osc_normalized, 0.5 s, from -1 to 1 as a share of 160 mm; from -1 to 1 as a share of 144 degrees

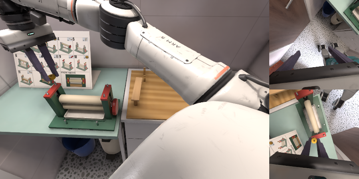R 609 -124 1071, -1 0 -100, -20 98 1, 24. L 335 286 1176, 0 0 -100, 0 -100 0, 128. Base. Head -48 42. Camera 126 -61 1335, 50 -55 -67, -74 -67 0

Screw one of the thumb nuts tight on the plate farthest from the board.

[0.007, 0.005, -0.047, 0.000, -0.001, 0.010, 0.81, 0.000, 0.000, 0.000, 0.000, 0.000, 0.000, -1.00, 0.000, 0.000, 0.000, 0.000, 0.000]
